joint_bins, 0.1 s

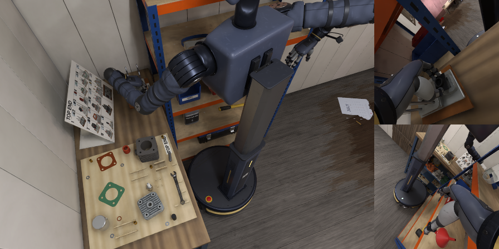R joints 72 143 -118 115 123 -70 -132, 17 -466 242, 0 0 -100, 13 99 0, 96, tips 15 -12 123, 21 106 124, 4 106 125, -13 107 122, -28 104 102. L joints 29 22 -8 59 61 -95 -112, 518 268 84, 11 -6 -99, 29 96 -3, 28, tips 14 -25 124, 24 -73 126, 6 -65 123, -10 -43 56, -22 -41 51. Torso joints 932. Base. Camera -422 566 1135, 46 -31 -83, -60 -80 -4

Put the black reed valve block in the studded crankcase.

128 128 128 128 128 128 128 255 128 128 128 128 128 128 128 128 128 128 128 128 128 128 128 128 128 128 127 128 129 127 36 128 128 128 128 128 128 128 128 128 128 128 128 128 128 128 128 128 128 128
